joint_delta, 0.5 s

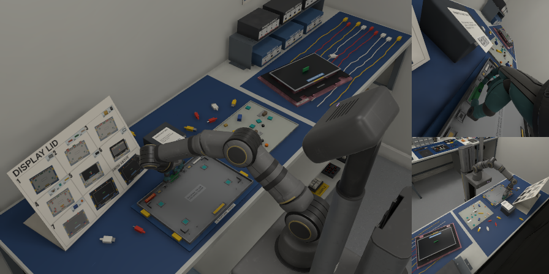R joints -5 48 16 75 -48 78 126, 551 26 27, 0 0 -100, 1 -100 0, 25, tips 13 13 91, 13 65 91, 5 38 53. Torso joints 535. Base. Camera -203 731 1169, 48 -55 -68, -76 -65 0

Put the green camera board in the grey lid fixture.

R499505498504499492506485t501507499i501494499m500500500 B500500500
